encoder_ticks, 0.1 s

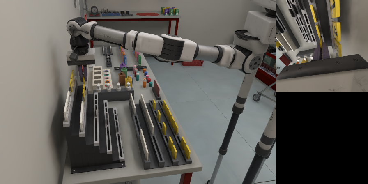R joints -24 102 94 38 79 96 63, 932 54 220, 0 -1 -100, 98 22 0, 5. Torso joints 664. Base. Camera 661 870 656, 3 -86 -52, -100 -5 3
1777,3207,3122,2481,2947,3145,2763,5,664,0,0,2048

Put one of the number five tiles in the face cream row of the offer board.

1771,3202,3123,2492,2948,3138,2759,0,664,0,0,2048
